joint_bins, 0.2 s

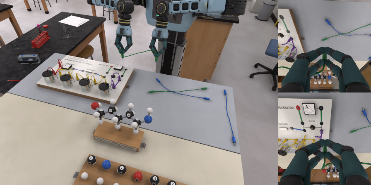R joints 97 48 -90 122 81 -84 -27, 448 -125 1065, 30 7 -95, -21 98 1, 0, tips 19 -4 131, 19 7 131, -19 9 132, -19 -8 132. L joints 116 31 -104 124 -89 81 -167, 400 62 1075, 30 7 -95, -20 98 1, 0, tips 19 6 130, 19 -5 131, -19 -9 132, -19 8 131. Torso joints 749. Base. Camera 1179 346 1585, -64 -32 -70, -46 89 2

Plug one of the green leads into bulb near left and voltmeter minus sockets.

128 126 128 126 128 128 128 0 128 128 128 128 128 128 128 128 128 128 128 128 128 129 127 128 128 127 126 0 128 128 128 128 128 128 128 128 128 128 128 128 128 119 116 124
